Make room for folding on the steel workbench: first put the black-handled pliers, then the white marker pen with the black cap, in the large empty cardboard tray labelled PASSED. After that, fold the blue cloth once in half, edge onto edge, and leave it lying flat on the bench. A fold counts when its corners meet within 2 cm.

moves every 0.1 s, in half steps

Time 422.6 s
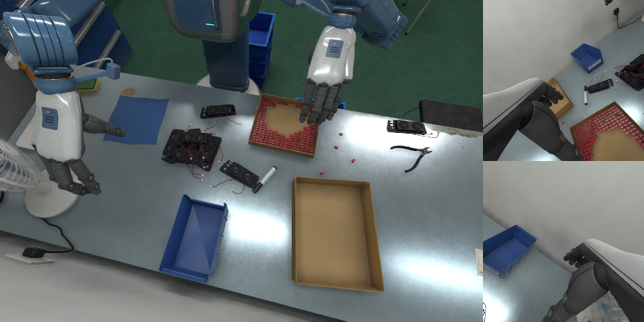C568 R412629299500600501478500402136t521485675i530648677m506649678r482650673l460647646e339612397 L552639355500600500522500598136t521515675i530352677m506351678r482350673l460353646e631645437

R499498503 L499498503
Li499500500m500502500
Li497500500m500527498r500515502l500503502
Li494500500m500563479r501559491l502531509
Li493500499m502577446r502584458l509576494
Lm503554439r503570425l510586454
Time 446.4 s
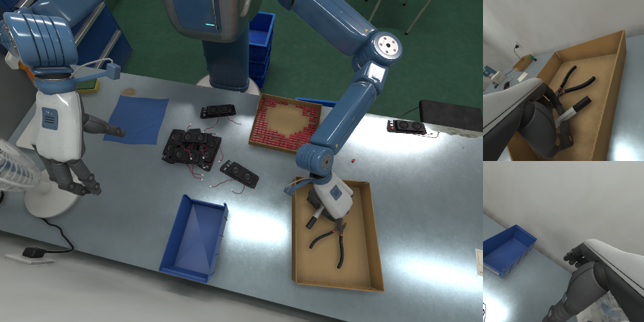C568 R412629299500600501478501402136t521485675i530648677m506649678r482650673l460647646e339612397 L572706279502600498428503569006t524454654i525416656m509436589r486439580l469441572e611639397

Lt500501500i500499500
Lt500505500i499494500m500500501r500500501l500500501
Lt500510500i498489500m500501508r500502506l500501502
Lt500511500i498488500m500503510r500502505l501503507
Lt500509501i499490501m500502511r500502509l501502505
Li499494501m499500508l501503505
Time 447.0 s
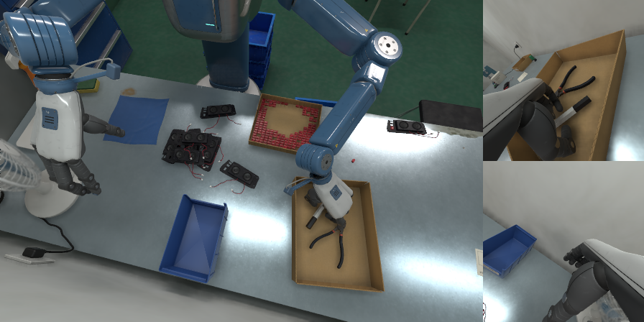C568 R412629299500600501478501402136t521485675i530648677m506649678r482650673l460647646e339612397 L572706279502600498428503569023t524465654i524403656m509439601r486442588l469444578e611639397

Lt500500501m499499506r500501507l501501507
Lt500497500i500500501
Lt500494499i501504499m500500499r500500501l500499501
Lt500491498i501507498m501500495r500500496l501499496
Li501507498
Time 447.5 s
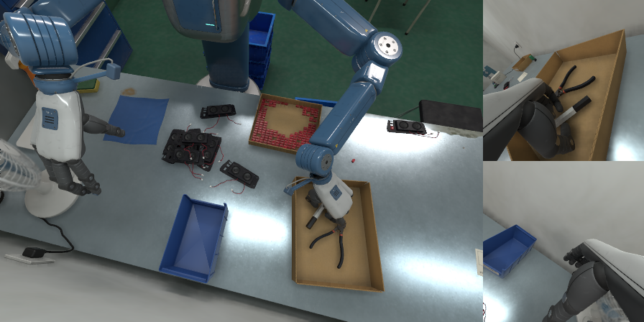C568 R412629299500600501478501402136t521485675i530648677m506649678r482650673l460647646e339612397 L572707279502600498428503569014t524458653i525406655m509438601r486442590l470444581e611639397

Lt500495499m500500495r500500496l501499496
Lt500497500i500503500m500500496r500500496l501499497
L499486503t500506502i499497502m499500506r500500503l500502504
L499470503m500500508r499499505l501502504
L500448500l500502504
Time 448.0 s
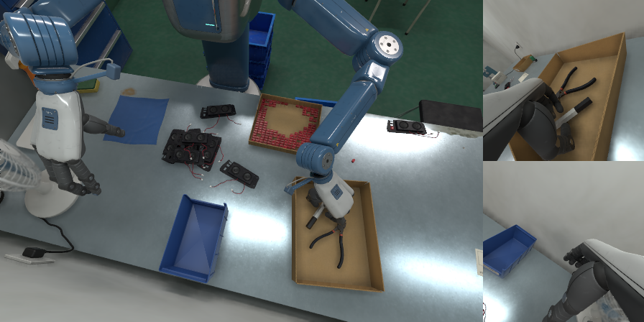C568 R412629299500600501478501402136t521485675i530648677m506649678r482650673l460647646e339612397 L572704279502600498428503569017t524460654i524406656m509439605r486442592l470445583e612638397

L498428501r500500503l500500502
L497412503l500499502
L491402505
L486404509e494472485
L479408512
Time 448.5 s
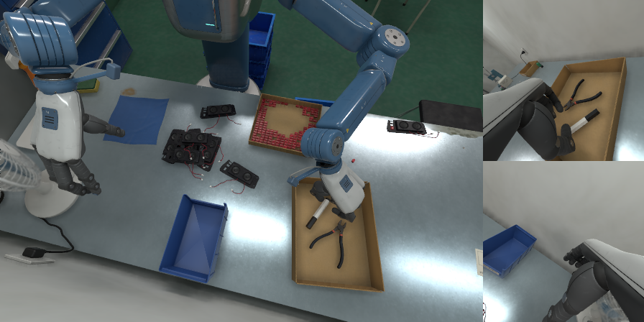C568 R412629299500600501478501402136t521485675i530648677m506649678r482650673l460647646e339612397 L570682280502600498428503569019t524462654i524405656m509438605r486443594l470445585e613633396

L477422513
L477442513
L483464511
L491480505
hold
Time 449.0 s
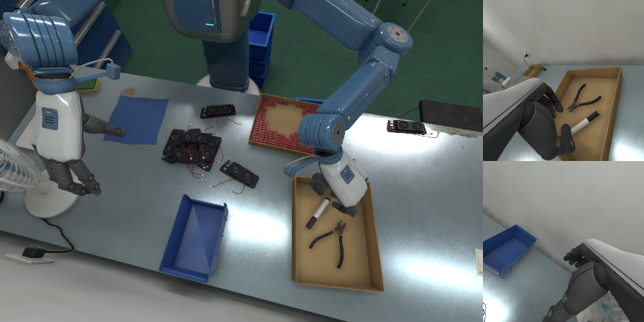C568 R412629299500600501478501402136t521485675i530648677m506649678r482650673l460647646e339612397 L566672282502600498428503569019t524462654i524405656m509438605r486443594l470445585e612629394

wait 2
Li500500501
Lt500503505i499494508
Lt500514517i497478519
Lt501537522i497459520
Lt501544515i499460511
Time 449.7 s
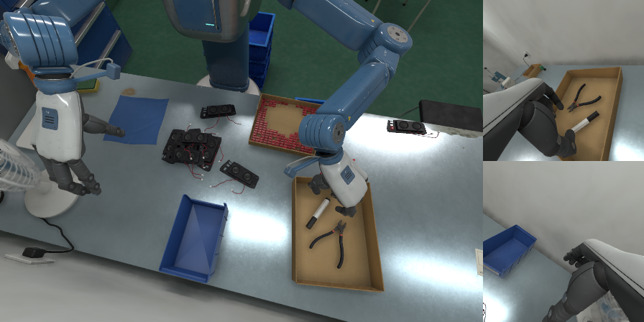C568 R412629299500600501478501402136t521485675i530648677m506649678r482650673l460647646e339612397 L567672282502600498428503569048t524478672i521380677m509438606r486443594l470445585e612629394

Lt499536504i501472500
Lt497519498
Lt497507498
hold
hold
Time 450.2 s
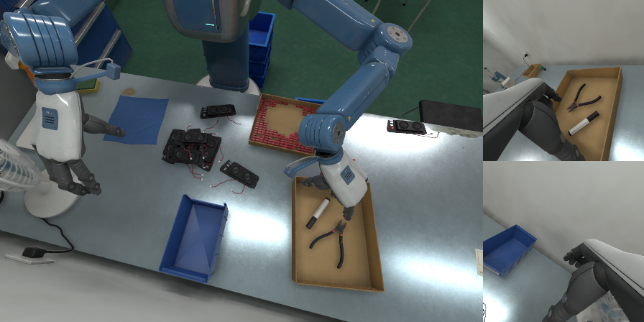C568 R412629299500600501478501402136t521485675i530648677m506649678r482650673l460647646e339612397 L566672282502600498428503569098t522515675i522354677m509438606r486443594l470445585e612629394

Ri499500500m500491500r500498500
Ri496500500m500463493r500472500l501489505
Ri493500499m501429466r501427480l505450508
Ri493500499m503428436r503414438l510415480
Rm503457444r503444427l509425439
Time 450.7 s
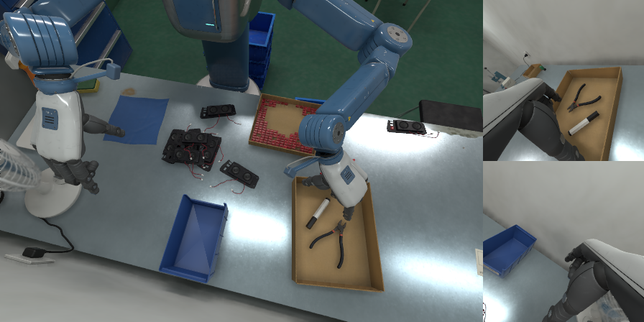C568 R412629299500600501478501402106t521484675i523648676m507576642r483574648l463591652e339612397 L566672282502600498428503569098t522515675i522354677m509438606r486443594l470445585e612629394

Rm502486470r503482451l507465439
Rm500497490l501495464
Rm500499493r500500497l500501488
Rm500500494r500500497l500500494
Rr500500497l500501496
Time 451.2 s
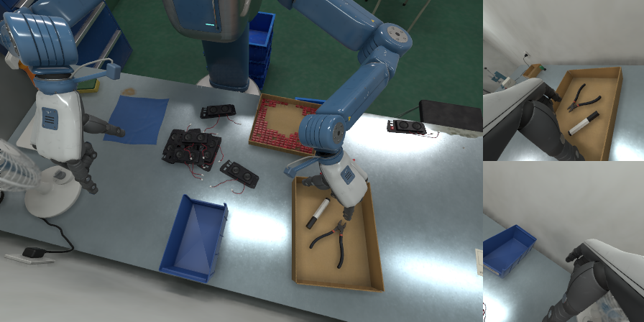C568 R412629299500600501478501402100t521484675i522648676m508562607r486556598l470555587e339612397 L567672282502600498428503569098t522515675i522354677m509438606r486443594l470445585e612629394

Rt500501500i500492502r500501496 L497496503t500494502i500502501
R492502512t500504501i500489502 L482496513500502500500t500490501i500505501
R485508523t500507501i500487501 L462496525500504500500t500488501i500508501
R476518539499500498500t500509501i500489500 L435496542500508500500t500489500i500509500
R470524550499498496500t500510500i500490500 L416496554499510503500t499490500i499510500
